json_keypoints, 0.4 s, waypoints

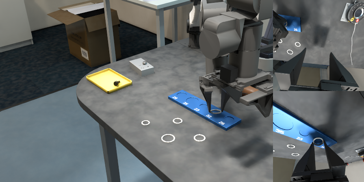R 357 138 27, 21 33 -92, -84 54 0, 31. L 398 297 128, 4 2 -100, -2 100 2, 75. Camera 926 735 535, -42 -77 -48, -86 51 -7
{"right": {"points": [331.7, 98.7, 137.2, 378.1, 124.3, 26.6, 335.3, 152.0, 26.8]}, "left": {"points": [393.2, 294.9, 247.8, 397.2, 344.4, 128.6, 398.9, 249.4, 127.1]}}

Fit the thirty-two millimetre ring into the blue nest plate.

{"right": {"points": [329.2, 95.0, 134.7, 375.1, 122.5, 24.6, 334.7, 148.6, 24.8]}, "left": {"points": [393.3, 294.8, 247.8, 397.3, 344.3, 128.6, 398.9, 249.3, 127.1]}}
